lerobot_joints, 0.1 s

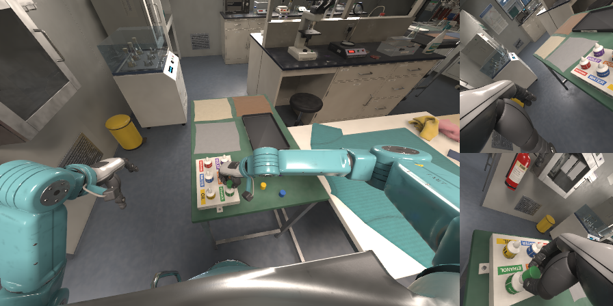R joints 63 38 -87 116 37 -56 40, 404 -49 910, 0 0 -100, 69 73 0, 16, tips 15 30 124, 22 62 126, 4 59 125. L joints 13 26 -3 144 22 -110 24, 379 254 1020, 0 0 -100, -100 0 0, 96, tips 15 12 123, 21 -106 124, 4 -106 125. Torso joints 374. Base. Head -8 50. Camera 123 -11 1426, 64 -9 -77, -14 -99 0
{"right_j1.pos": 62.7, "right_j2.pos": 37.7, "right_j3.pos": -87.4, "right_j4.pos": 116.2, "right_j5.pos": 37.1, "right_j6.pos": -55.7, "right_j7.pos": 40.4, "right_grip.pos": 16, "right_thumb_x.pos": 15.1, "right_thumb_y.pos": 29.9, "right_thumb_z.pos": 124.0, "right_index_x.pos": 21.8, "right_index_y.pos": 62.1, "right_index_z.pos": 125.7, "right_middle_x.pos": 3.8, "right_middle_y.pos": 59.2, "right_middle_z.pos": 125.3, "left_j1.pos": 12.7, "left_j2.pos": 25.6, "left_j3.pos": -3.5, "left_j4.pos": 143.9, "left_j5.pos": 21.9, "left_j6.pos": -110.0, "left_j7.pos": 24.0, "left_grip.pos": 100, "left_thumb_x.pos": 15.1, "left_thumb_y.pos": 12.0, "left_thumb_z.pos": 123.1, "left_index_x.pos": 21.2, "left_index_y.pos": -105.7, "left_index_z.pos": 124.2, "left_middle_x.pos": 4.1, "left_middle_y.pos": -106.2, "left_middle_z.pos": 125.3, "t1.pos": 373.7, "forward.pos": 0.0, "left.pos": 0.0, "turn_left.pos": 0.0, "pan.pos": -8.0, "tilt.pos": 50.0}

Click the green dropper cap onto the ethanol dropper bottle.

{"right_j1.pos": 62.2, "right_j2.pos": 37.6, "right_j3.pos": -87.6, "right_j4.pos": 115.8, "right_j5.pos": 36.5, "right_j6.pos": -55.3, "right_j7.pos": 40.4, "right_grip.pos": 1, "right_thumb_x.pos": 16.2, "right_thumb_y.pos": 38.4, "right_thumb_z.pos": 121.6, "right_index_x.pos": 20.8, "right_index_y.pos": 55.1, "right_index_z.pos": 122.7, "right_middle_x.pos": 4.1, "right_middle_y.pos": 56.6, "right_middle_z.pos": 123.7, "left_j1.pos": 12.7, "left_j2.pos": 25.6, "left_j3.pos": -3.4, "left_j4.pos": 143.9, "left_j5.pos": 21.9, "left_j6.pos": -110.0, "left_j7.pos": 24.0, "left_grip.pos": 100, "left_thumb_x.pos": 15.1, "left_thumb_y.pos": 12.0, "left_thumb_z.pos": 123.1, "left_index_x.pos": 21.2, "left_index_y.pos": -105.7, "left_index_z.pos": 124.2, "left_middle_x.pos": 4.1, "left_middle_y.pos": -106.2, "left_middle_z.pos": 125.3, "t1.pos": 373.7, "forward.pos": 0.0, "left.pos": 0.0, "turn_left.pos": 0.0, "pan.pos": -8.1, "tilt.pos": 50.0}
